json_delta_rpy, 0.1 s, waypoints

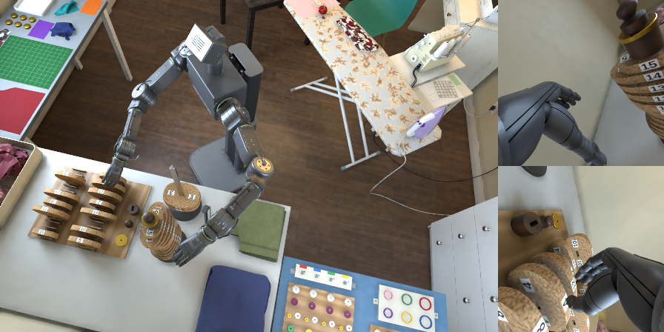R 670 104 161, 51 -25 -82, 54 84 8, 27, tips 13 19 104, 18 59 106, 3 59 105, -10 60 102, -24 61 91. L 504 629 449, 21 1 -98, -98 -5 -21, 81, tips 13 10 103, 18 -89 104, 3 -90 105, -11 -90 102, -24 -88 86. Base. Camera 494 854 1569, -28 -32 -90, -85 51 8

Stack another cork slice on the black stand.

{"right": {"position": {"x": 6.0, "y": 3.0, "z": 1.0}, "rotation": {"roll": 3.4, "pitch": 1.8, "yaw": -5.4}, "thumb": {"thumb_x": 0.1, "thumb_y": -0.3, "thumb_z": 0.0}, "index": {"index_x": 0.1, "index_y": 0.1, "index_z": 0.1}, "middle": {"middle_x": 0.0, "middle_y": -0.8, "middle_z": -0.4}, "little": {"little_x": 0.0, "little_y": 0.8, "little_z": -0.2}}, "left": {"position": {"x": 0.5, "y": -0.2, "z": 0.1}, "rotation": {"roll": 0.1, "pitch": 0.5, "yaw": 0.2}}, "base": {"forward": -0.2, "left": -0.1, "turn_left": 0.0}}
